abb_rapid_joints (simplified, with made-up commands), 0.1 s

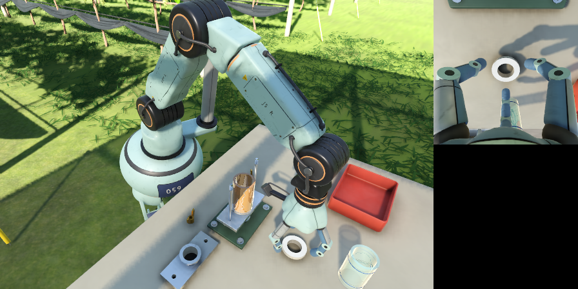R joints -15 23 91 -4 55 -67, 492 130 38, 0 0 -100, 11 99 0, 75, tips 0 -46 146, 39 23 147, -39 23 147. Torso joints 143. Camera 705 -198 581, -70 39 -60, 49 87 0
MoveAbsJ [-14.8,22.8,91.4,-3.6,54.8,-67.1], v10, fine, tool0;
g_MoveTo 75.0;
Set_thumb [0.0,-45.9,146.4];
Set_index [38.7,22.6,146.6];
Set_middle [-39.4,23.1,146.6];
Set_torso [143.0];

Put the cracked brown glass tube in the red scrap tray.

MoveAbsJ [-15.1,18.6,88.9,-3.4,61.4,-67.2], v300, fine, tool0;
g_MoveTo 78.8;
Set_thumb [0.0,-47.7,146.4];
Set_index [40.7,24.2,146.5];
Set_middle [-41.2,23.0,146.6];
